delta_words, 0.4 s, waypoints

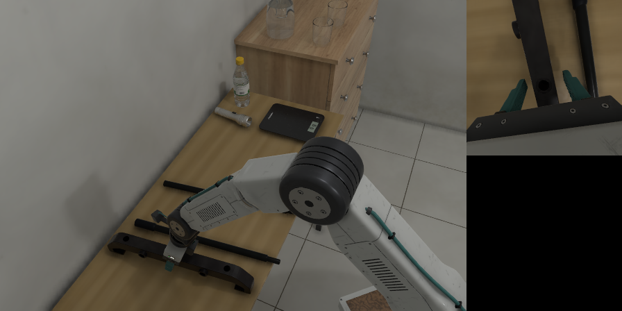R -234 1019 619, -32 94 12, 34 0 94, 68. Camera 1079, -5 71 70, 100 7 0

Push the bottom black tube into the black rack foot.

R right 30 up 72 away 6
